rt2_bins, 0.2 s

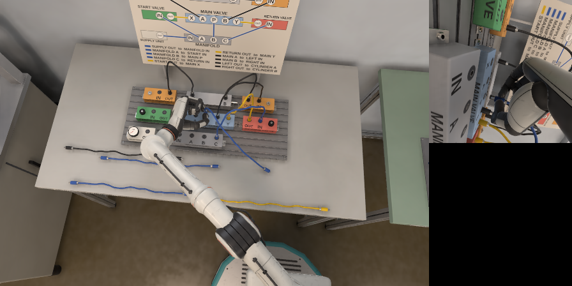R 756 390 85, 35 -84 -42, 93 38 2, 0, tips 26 53 154, 26 80 156, 9 64 88, -14 62 79, -32 60 72. Base. Camera 236 308 1230, 32 3 -95, 10 -100 0

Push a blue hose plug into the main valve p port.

0 128 126 122 130 127 128 254 129 130 127 128 127 127 128 128 129 128 128 128 128 128 128 128 128 128
